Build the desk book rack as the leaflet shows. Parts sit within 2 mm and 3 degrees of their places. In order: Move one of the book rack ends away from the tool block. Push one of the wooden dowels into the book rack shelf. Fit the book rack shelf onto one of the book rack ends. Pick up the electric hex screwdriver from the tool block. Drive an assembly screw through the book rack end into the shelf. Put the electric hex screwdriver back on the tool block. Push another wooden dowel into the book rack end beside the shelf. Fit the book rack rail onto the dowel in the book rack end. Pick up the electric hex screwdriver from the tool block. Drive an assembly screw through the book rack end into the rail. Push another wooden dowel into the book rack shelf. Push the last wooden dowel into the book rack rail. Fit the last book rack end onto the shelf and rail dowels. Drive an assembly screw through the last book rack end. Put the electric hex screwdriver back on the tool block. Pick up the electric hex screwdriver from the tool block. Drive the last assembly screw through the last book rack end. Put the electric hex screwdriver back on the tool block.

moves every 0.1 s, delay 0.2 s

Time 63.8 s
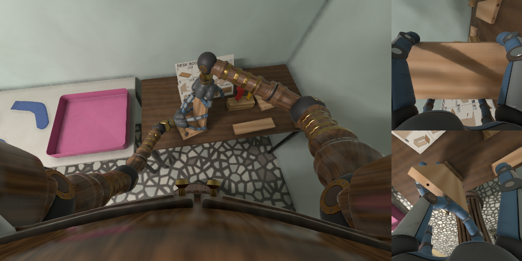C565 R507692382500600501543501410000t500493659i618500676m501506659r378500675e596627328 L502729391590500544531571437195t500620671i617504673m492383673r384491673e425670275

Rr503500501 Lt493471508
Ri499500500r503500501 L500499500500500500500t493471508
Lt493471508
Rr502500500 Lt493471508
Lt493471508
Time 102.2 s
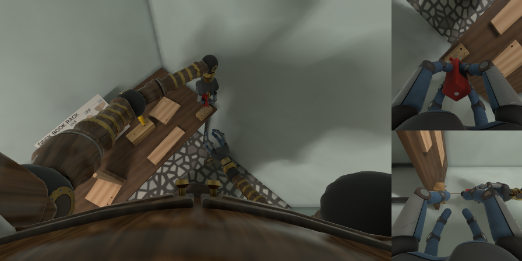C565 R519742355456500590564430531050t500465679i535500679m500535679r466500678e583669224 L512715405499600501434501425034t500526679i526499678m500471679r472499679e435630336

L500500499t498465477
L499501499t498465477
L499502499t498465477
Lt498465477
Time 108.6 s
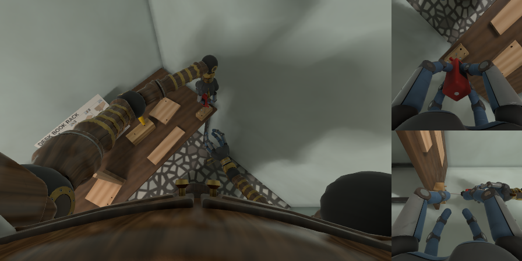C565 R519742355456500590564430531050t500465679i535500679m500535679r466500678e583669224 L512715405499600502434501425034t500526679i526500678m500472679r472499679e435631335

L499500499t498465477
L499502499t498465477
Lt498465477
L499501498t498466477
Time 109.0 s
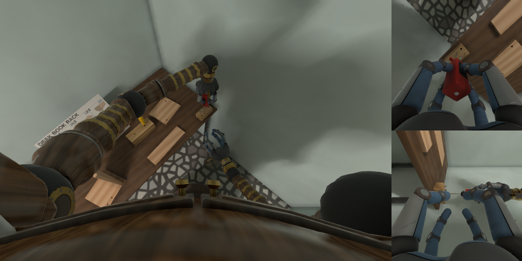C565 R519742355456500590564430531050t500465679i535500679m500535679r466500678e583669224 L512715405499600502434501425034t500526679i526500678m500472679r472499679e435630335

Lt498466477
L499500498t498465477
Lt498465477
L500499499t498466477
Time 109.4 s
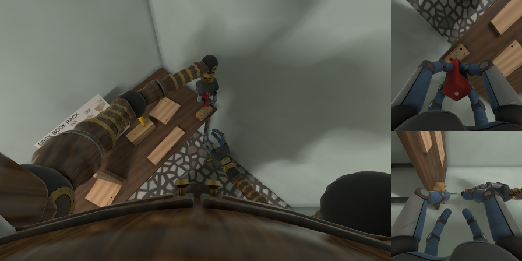C565 R519742355456500590564430531050t500465679i535500679m500535679r466500678e583669224 L512715405499600502434501425034t500526679i526500678m500472679r472499679e435630335

L500498498t498466477
Lt498465477
L500497498t498465477
L500498498t498465477
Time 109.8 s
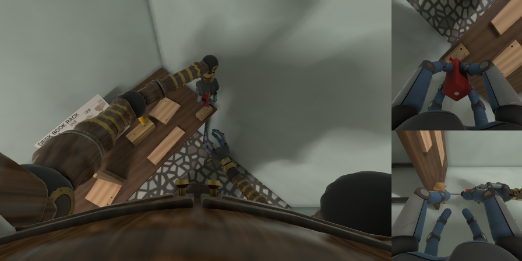C565 R519742355456500590564430531050t500465679i535500679m500535679r466500678e583669224 L512715405499600502434501425034t500526679i526500678m500472679r472499679e435631335

L500499498t498466477
L499501499t498466477
L499502499t498465477
Lt498466478
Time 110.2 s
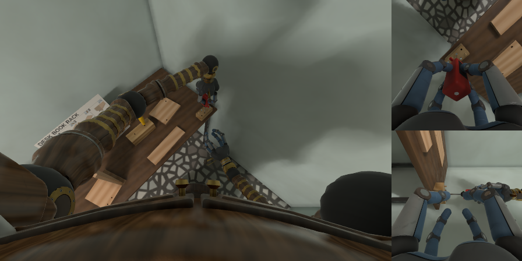C565 R519742355456500590564429531050t500465679i535500679m500535679r466500678e583669224 L512715405499600502434501425034t500526679i526500678m500472679r472499679e435631335

L498501499t498466478r550501462
L498500498t498466477
Lt498465477
Lt498465477r550500461
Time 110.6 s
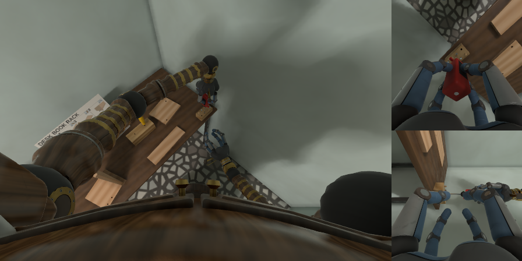C565 R519742355456500590564430531050t500465679i535500679m500535679r466500678e583669224 L512715405499600502434501425034t500526679i526500678m500472679r472499679e435631335

L498499498t498466477
Lt498466477
L498498499t498466477
L498497499t498466477
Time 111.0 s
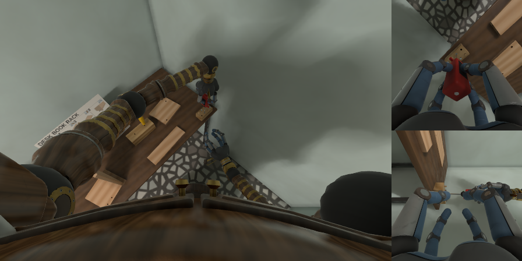C565 R519742355456500590564430531050t500465679i535500679m500535679r466500678e583669224 L512715405499600502434501425034t500526679i526500678m500472679r472499679e435631335

Lt498465478
Lt498465478
Lt498465478
Lt498465477
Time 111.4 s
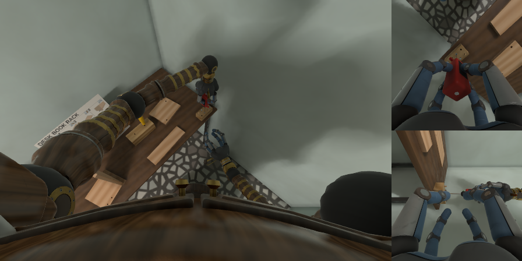C565 R519742355456500590564430531050t500465679i535500679m500535679r466500678e583669223 L512715404499600502434501425034t500526679i526500678m500472679r472499679e434631334

Lt498465477
L499494499t498465477
L499490499t498465477
L499486499t498465477
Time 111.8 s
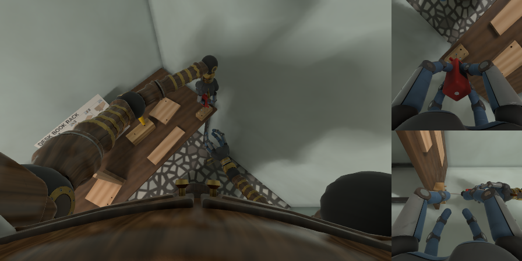C565 R519742355456500590564430531050t500465679i535500679m500535679r466500678e583669224 L512715404499600502434501425034t500526679i526500678m500472679r472499679e434631335

L499482499t498465477
L499477499t498465477i457500469
L499473499t498465477
L500474499t498465477
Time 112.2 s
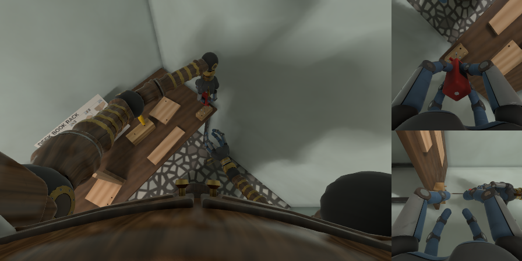C565 R519742355456500590564430531050t500465679i535500679m500535679r466500678e583669224 L512709405499600502434501425034t500526679i526500678m500472679r472499679e432630336

L499480499t498465477
L499488499t498465477
Lt497465477
Lt497465477
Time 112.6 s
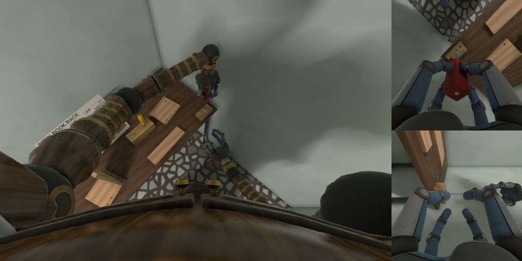C565 R519742355456500590564430531050t500465679i535500679m500535679r466500678e583669224 L512699405499600502434501425034t500526679i526500678m500472679r472499679e431628337

Lt497465477
Lt497465477
Lt497465477
Lt497465477
Lt497465477
Lt497465477
Lt497465477i457501469
Lt497465477
L497491497502500499500t497465477
L495483494503499498500t497465477r551501460e485501499
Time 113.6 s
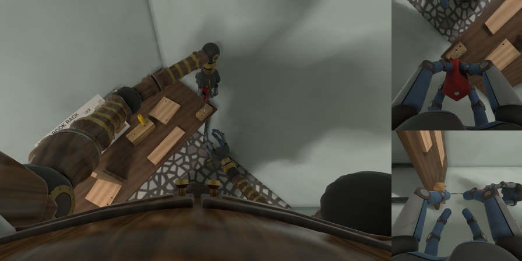C565 R519742355456500590564430531050t500465679i535500679m500535679r466500678e583669224 L512699405499600502434501425034t500526679i526500678m500472679r472499679e431628337

L485473492504499497500t497465477e475502497
L474466491504499496500t497465477r550500461e466504492
L462468491t497465477e463504490
L453476491499501499500t497465477e464502490
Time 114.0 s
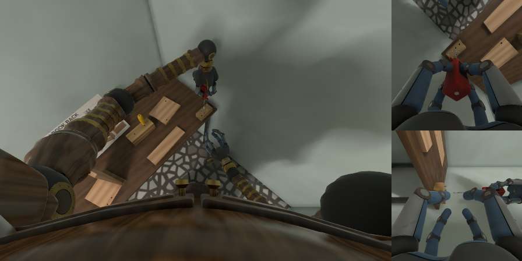C565 R519741354456500590564430531050t500465679i535500679m500535679r466500678e583669223 L506688402504600508435508424034t500526679i526500678m500472679r472499679e419629334

L449480491497502501500t497465477e465499490
L449479490496502502500t497465477r551501460e467496492
L451476488496501503500t497465477e461484498
L453472486497501503500t497465477r550501461e453467504
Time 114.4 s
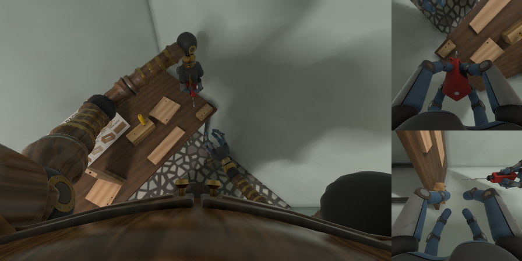C565 R520742355456500590564429531050t500465679i535500679m500535679r466500678e584669224 L485679398504600506433507426034t500526679i526500678m500472679r472499679e404630329

L456468485497501502500t497465477e450455506
L458465483497501502500t497465477e451448505
L461463481t497465477r551500460e453444502
L464460481498500501500t497465477e458446498
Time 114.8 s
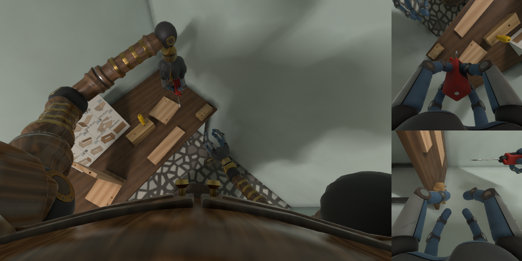C565 R520741355456500590564429531050t500465679i535500679m500535679r466500678e584669223 L465666392501600503432503426034t500526679i526500678m500472679r472499679e382613330

L466458481498500501500t497465477e463451494
L468457480499500501500t497465477r550501461e467454491
L471456479t497465477e469452489
L473455480499499501500t497465477r551501460e473460487
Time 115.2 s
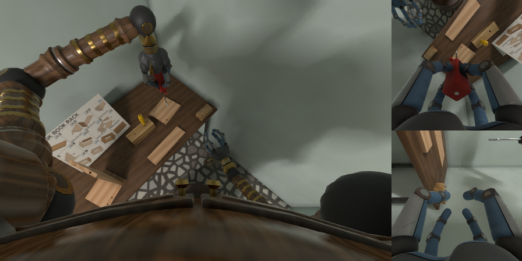C565 R520742355456500590564429531050t500465679i535500679m500535679r466500678e584669224 L450649383499600502432501426034t500526679i526500678m500472679r472499679e364592326

L474456481t497465477e479472486
L476458482t497465477e480470485
L482466485t497465477r550500461e484463488
L489476489499499500500t497465477e490470492
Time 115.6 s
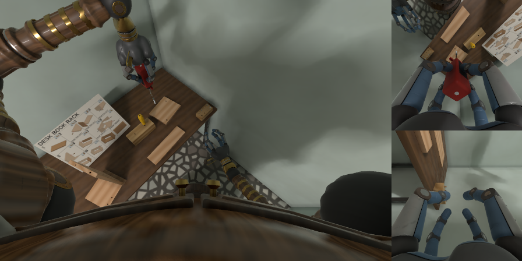C565 R520741355456500590564429531050t500465679i535500679m500535679r466500678e584669224 L438630375499600502433501426034t500526679i527500678m500472679r472499679e352576319

L495486494t497465477r551500460
Lt497465477
L501497500500500501500t497465477
Lt497465477r550501461
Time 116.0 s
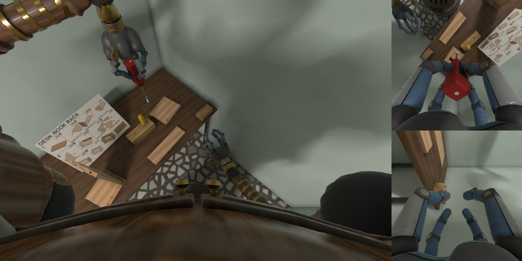C565 R520742355456500590564429531050t500465679i535500679m500535679r466500678e584669224 L435625372499600501434500425034t500526679i527500678m500472679r472499679e349569316

Lt497465477
Lt497465477
L502498498t497465477r551501460
L504498498t497465477
Lt497465477
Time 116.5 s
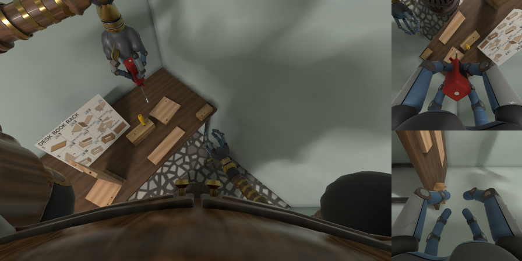C565 R520742355456500590564429531050t500465679i535500679m500535679r466500678e584669224 L435624372498600501434500425034t500526679i526500678m500472679r472499679e349569316

L502498498t497465477m499550462r550500461
Lt497465477
Lt497465477r551501460
Lt497465477 B499501501
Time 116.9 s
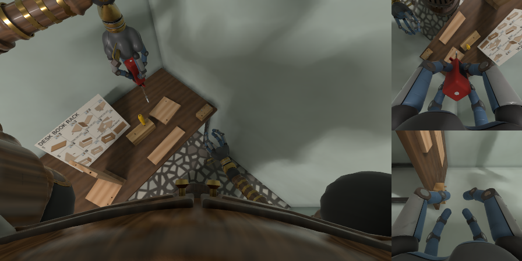C565 R520742355456500590564429531050t500465679i535500679m500535679r466500678e584669224 L436625372498600501434500425034t500526679i527500678m500472679r472499679e350569317

Lt497465477 B496504507
Lt497465477r550501461 B490509518
Lt497465477 B482515531
Lt497465477 B475521542
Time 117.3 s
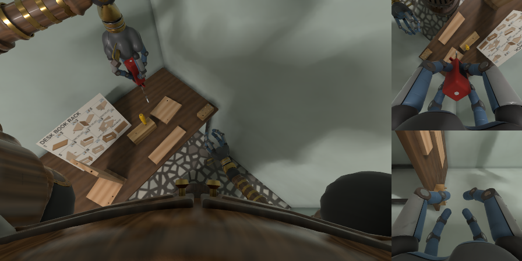C565 R519742354456500590564430531050t500465679i535500679m500535679r466500678e582669223 L435625372498600501434499425034t500526679i527500678m500472679r472499679e348569315

Lt497465477r551501460 B470526552
Lt497465477 B465529561
Lt497465477 B460532567
Lt497465477r550501461 B457534571
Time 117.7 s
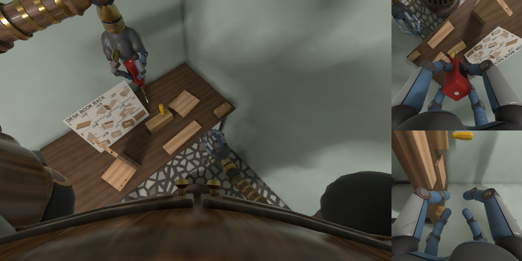C565 R520742354456500590564429531050t500465679i535500679m500535679r466500678e586669223 L435624371498600501434500425034t500526679i527500678m500472679r472499679e354568322

Lt497465477m498550462 B456535574
Lt497465477i457500470 B456534575
Lt497465477 B458533573
Lt497465477 B460532569
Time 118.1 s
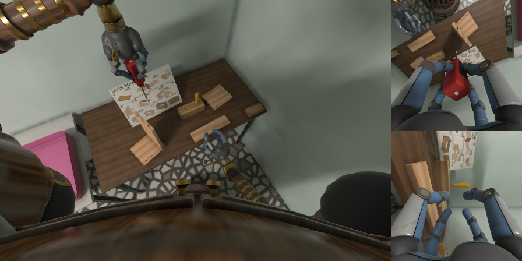C565 R520742354456500590564429531050t500465679i535500679m500535679r466500678e585669223 L436625372498600501434500425034t500526679i527500678m500472679r472499679e350569316

Lt497465477 B463530563
Lt497465477 B468527555
Lt497465477 B474522546
Lt497465477 B480517535
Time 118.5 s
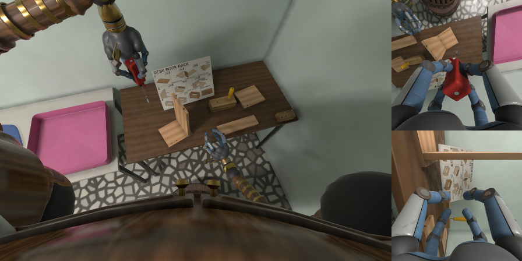C565 R521742355456500590564429531050t500465679i535500679m500535679r466500678e585669225 L436624373498600502434500425034t500526679i527500678m500472679r472499679e351569318

Lt497465477 B487511524
Lt497465477 B494505511
Lt497465477
Lt497465477
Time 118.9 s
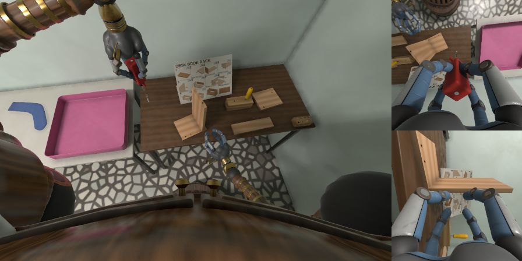C564 R521742356457500590564429531050t500465679i535500679m500535679r466500678e585669226 L437624373499600502434500425034t500526679i527500678m500472679r472499679e352569319

Lt497465477
Lt497465477
Lt497465477
Lt497465477
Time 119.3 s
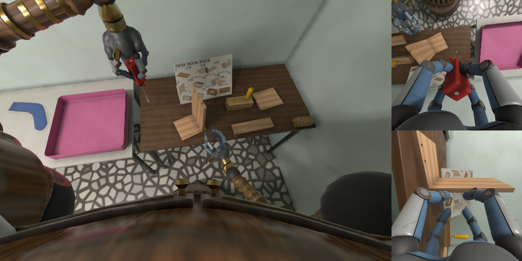C565 R519742354456500590564429531050t500465679i535500679m500535679r466500678e583669223 L435625372498600501434500425034t500526679i527500678m500472679r472499679e349569316

Lt497465477
Lt497465477
Lt497465477
Lt497465477
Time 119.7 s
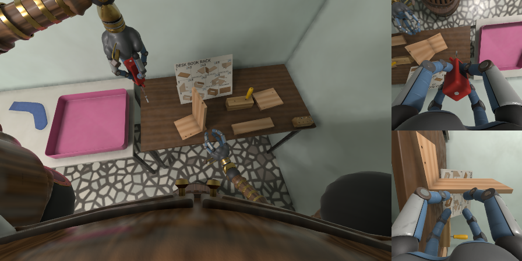C565 R520742355456500590564429531050t500465679i535500679m500535679r466500678e584669224 L436625372498600501434500425034t500526679i527500678m500472679r472499679e350569317

R498499503 Lt497465477
R494499510 Lt497465477
R491499518500499500500 Lt497465477
R488499523 Lt497465477
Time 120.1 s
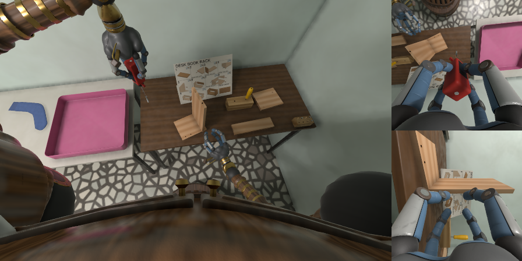C565 R518742357456500590564429531050t500465679i535500679m500535679r466500678e582670226 L435624372498600501434500425034t500526679i527500678m500472679r472499679e349569317

R486499526500499500500 Lt497465477
R486499527 Lt497465477
R486499527 Lt497465477
R486499528 Lt497465477
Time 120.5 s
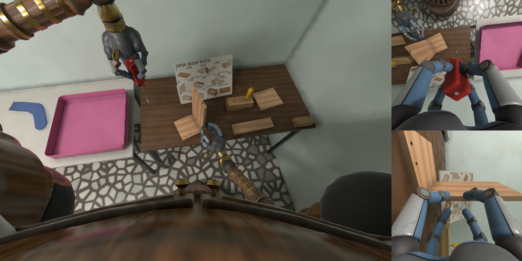C565 R512742369455500589563429532050t500465679i535500679m500535679r466500678e576672235 L436625372498600501434500425034t500526679i527500678m500472679r472499679e350569316

R487499528 Lt497465477
R486499528 Lt497465477
R486499528 Lt497465477
R486499528 Lt497465477
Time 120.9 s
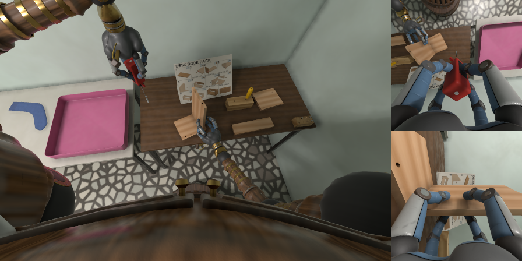C565 R506742382455499589563429532050t500465679i535500679m500535679r466500678e566674245 L436624372498600501434500425034t500526679i527500678m500472679r472499679e350569316

R489499523 Lt497465477
R492499517 Lt497465477
R497499510 Lt497465477
R499499503 Lt497465477
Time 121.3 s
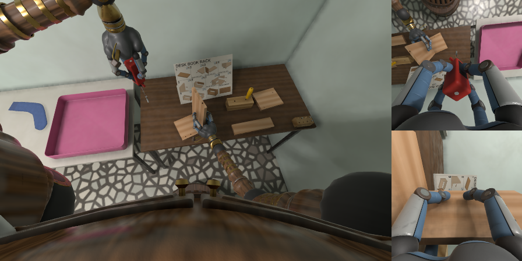C565 R501742392455500589563429532050t500465679i535500679m500535679r466500678e555674253 L436625372498600501434500425034t500526679i527500678m500472679r472499679e350569316

Lt497465477
Rt500501500i499500500 Lt497465477
Rt500505500i496500500m500496500r504500500 Lt497465477
Lt497465477i458500470
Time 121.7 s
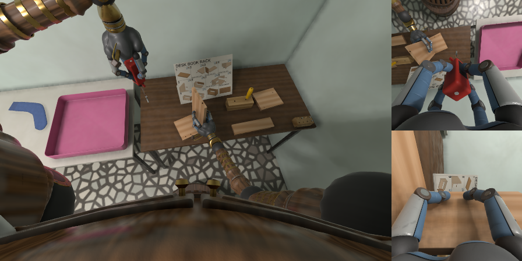C565 R500742394455500589563429532050t500465679i535500679m500535679r466500678e554674254 L436624372498600501434500425034t500526679i527500678m500472679r472499679e350569316

Rt500505500i495500500m500496500r504500500 Lt497465477
Rt500505500i495500500m500495500r504500500 Lt497465477
Rt500505500i495500500r504500500 Lt497465477
Rt500505500i495500500m500495500r504500500 Lt497465477
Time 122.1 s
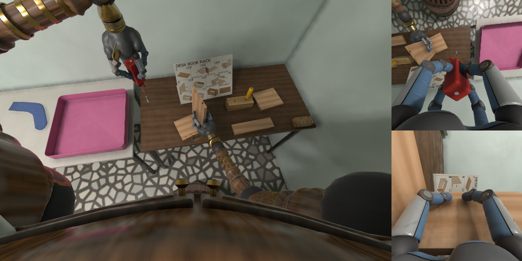C565 R500742394455500589563429532038t500472679i529500679m500530679r470500679e554674254 L436625372498600501434500425034t500526679i527500678m500472679r472499679e350569316

Rt500499500i495500500m500495500r505500500 Lt497465477
Rt500499500i495500500m500495500r505500500 Lt497465477
Ri500500499m500495500r505500500 Lt497465477
Rt500502499i496500498m500497499r502500499 Lt497465477
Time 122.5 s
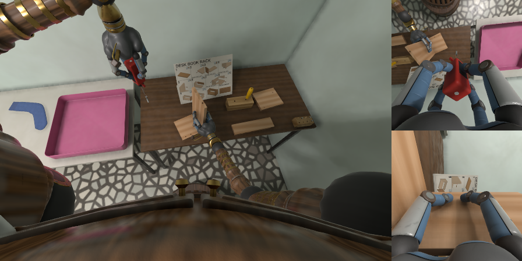C565 R500742394455500589563429532032t500473679i525500680m500525679r475500679e554674254 L436624372498600501434500425034t500526679i527500678m500472679r472499679e350569316

Rt500515492i477501488m500479488r520500488 Lt497465477
Rt500527484i461501474m500464474r536500475 Lt497465477
Rt500531479i455502465m502458466r542498467 Lt497465477
Ri462507470m507463470r537493471 Lt497465477
Ri468512475m508463471r536491472 Lt497465477
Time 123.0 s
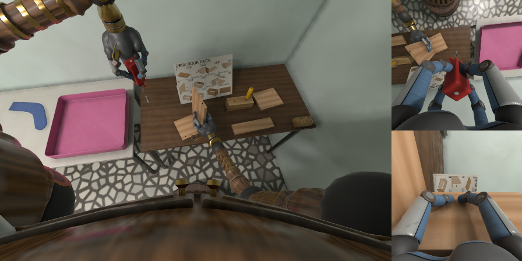C565 R500742394455500589563430532018t500479676i513492674m494517675r483506675e554674254 L436625372498600501434500425034t500526679i527500678m500472679r472499679e350569316

Ri469513476m509463471r536490472 Lt497465477
Ri469514476r536489472 Lt497465477
Lt497465477
Rt499527481i469516475m510463470r536487471 Lt497465477
Lt497465477
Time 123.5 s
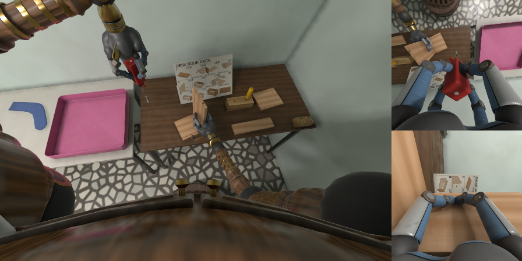C565 R500742394455500589564430532018t500480676i513492673m494517675r483506675e554674254 L436624372498600501434500425034t500526679i527500678m500472679r472499679e350569316

R500497498t499527481i469518476r536486471 Lt497465477
R500496498t499528481i469519476m511463471r536485471 Lt497465477
Rt499528481i469520476r537484471 Lt497465477
Rt499528481r537483471 Lt497465477
Rt498528480i470522475m512463470r537482470 Lt497465477
Rt498528480 Lt497465476
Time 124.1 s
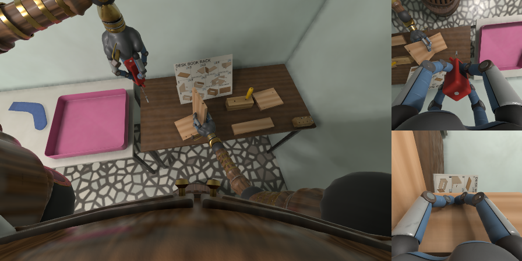C565 R500742393455500589563430532017t500480676i513492674m494517675r483506675e554674254 L436624372498600501434500425034t500526679i527500678m500472679r472499679e350569316

R501495498t498528481i470523475m513463470r537481470 Lt497465476
R501489498t498528481i470524475r537480470 Lt497465477
R501481499t498528480i470525475r537479469 Lt497465477
R500475499501500498500t498528480i470527475m513463470 Lt497465477
R500470498500500495500t498528480i470529475r537477469 Lt497465477
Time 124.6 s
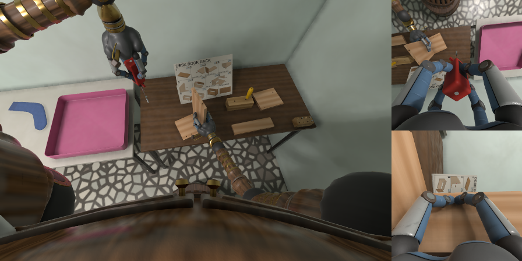C565 R500737393455500589563429532016t500480676i513491673m496516675r483506675e557674251 L436625372498600501434500425034t500526679i527500678m500472679r472499679e350569316

R498462497500499490500t498528480i470530474m512464471 Lt497465477
R496456496500499484500t498528480i469531474r536475469 Lt497465477
R494456495499498480500t497528480i469532474m510465472r536474469 Lt497465477
R493458495500497478500t497528480 Lt497465477
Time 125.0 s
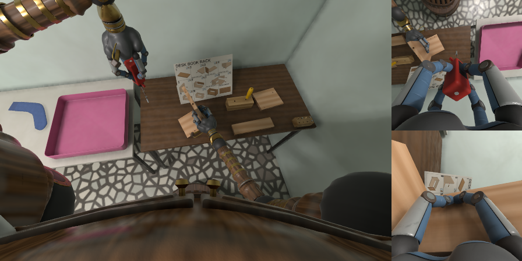C565 R498722392455510589546418533015t500480676i513488673m498515674r485506674e568674243 L436624372498600501434500425034t500526679i527500678m500472679r472499679e350569316

R493461495501496477500t497529480m510466473r535474469 Lt497465477
R493464495501495476500t497529479e521497507 Lt497465477
R492468495501494476500t497529479e515498510 Lt497465477
R492474495501493476500t497529479 Lt497465477
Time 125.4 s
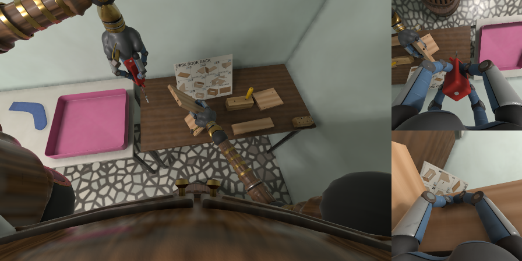C565 R496709391456525586515407534015t500480676i513488673m498515674r485506674e577673240 L436625372498600501434500425034t500526679i527500678m500472679r472499679e350569316

R493484494502492476500t497529479 Lt497465477
R493492494503491477500t497529479 Lt497465477
R493495495504491478500t497529479 Lt497465477
R493496495504490478500t497529478 Lt497465477
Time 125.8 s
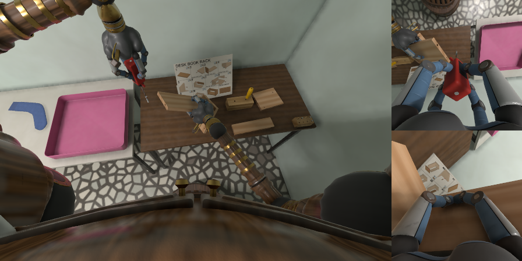C565 R492702389458538582476408531015t500480676i513488673m499515674r485506674e581672245 L436624372498600501434500425034t500526679i527500678m500472679r472499679e350569316

R493496495505490478500t497529478 Lt497465477
R493496494506489478500t497529479 Lt497465477
R493497494506489478500t497529478 Lt497465477
R494497494507488479500t497529479i468532473e494500506 Lt497465477
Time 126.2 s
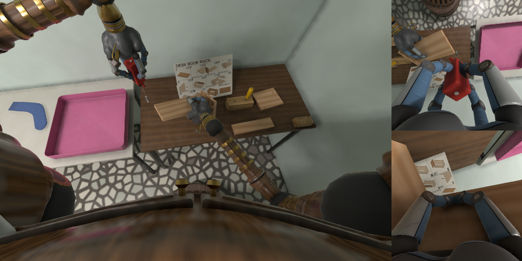C565 R488702388460545579442420516016t500480676i513488673m498515674r485506674e582672249 L436624372498600501434500425034t500526679i527500678m500472679r472499679e350569316

R494497494509488479500t497529479e492501501 Lt497465477
R494497494510488480500t497529479m510466473e492502500 Lt497465477
R493497494510488480500t497529478e492502499 Lt497465477
R493497494511488480500t497529478e493501499 Lt497465477
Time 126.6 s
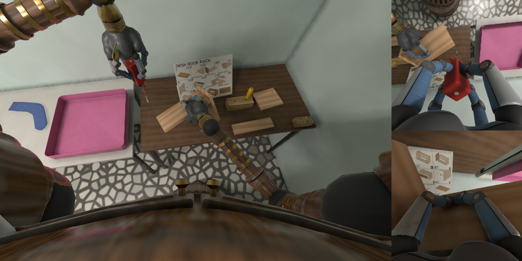C565 R485702386460547578419442494016t500480676i513488674m499515674r485506674e580672250 L436625372498600501434500425034t500526679i527500678m500472679r472499679e350569316

R493498493513489481500t497529478 Lt497465477
R494499493514489482500t496529478 Lt497465477
R494499493514489482500t496529478e501500501 Lt497465477i458501470
R494498494515490482500t496529479e496501497 Lt497465477
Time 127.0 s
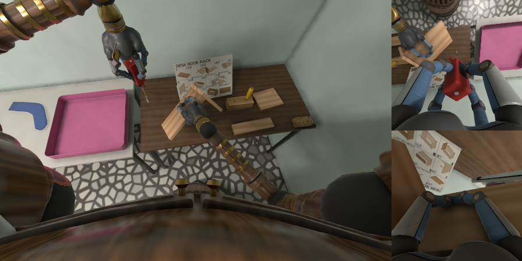C565 R481702384459543581409475467016t500480676i513488674m498515675r485506674e581672250 L436625372498600501434500425034t500526679i527500678m500472679r472499679e350569316

R494499494516491482500t496529479 Lt497465477
R493501493517492482500t496529478 Lt497465476
R494502493518492483500t496529478 Lt497465476
R495502494518493484500t496529478e498501498 Lt497465477
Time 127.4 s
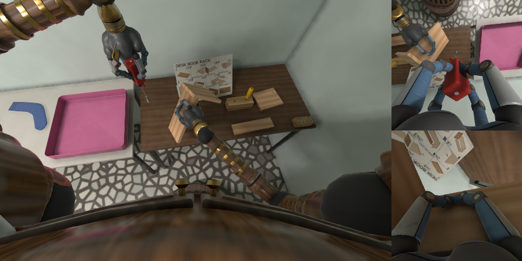C565 R478703382458534584412506454016t500480676i513489674m498515675r485506674e581672248 L436625372498600501434500425034t500526679i527500678m500472679r472499679e350569316

R496502495517495485500t496529478e494501497 Lt497465477
R496502495516496487500t496529479m510465472e491502495 Lt497465477
R496503495515497488500t496529479e489502495 Lt497465476
R496504495513497489500t496529478e491502499 Lt497465476
